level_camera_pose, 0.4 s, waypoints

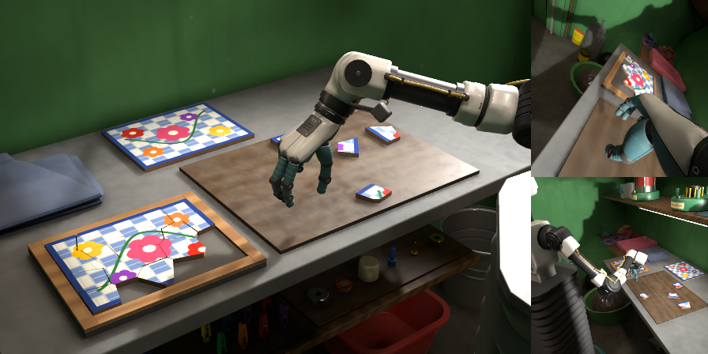R 62 678 1136, -2 100 1, -86 -1 -51, 55, tips 15 12 124, 24 82 126, 6 82 125, -10 40 66, -22 39 60. Base. Camera 1599, 0 49 87, 100 1 0
R516669534498600501414499449055t500500500i500500500m500500500r500500500l500500500 B500500500

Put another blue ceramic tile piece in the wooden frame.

R549673556500600500440500420056l501500500
